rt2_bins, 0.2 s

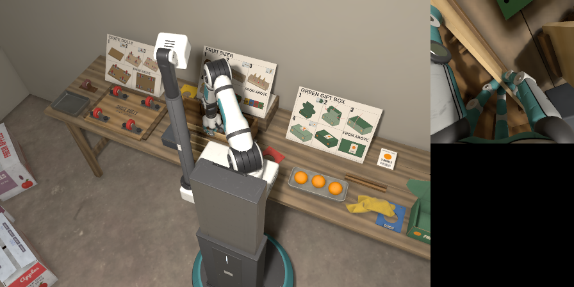R 441 359 46, 4 1 -100, -2 100 1, 82, tips 0 -119 127, 10 -3 147, 10 11 149, -10 10 149, -9 -3 147. Base. Camera -729 -339 1653, 54 32 -78, 44 -90 -7

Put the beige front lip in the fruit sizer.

0 128 128 128 128 128 128 122 128 128 128 142 124 134 137 136 132 119 137 132 114 124 133 128 128 128
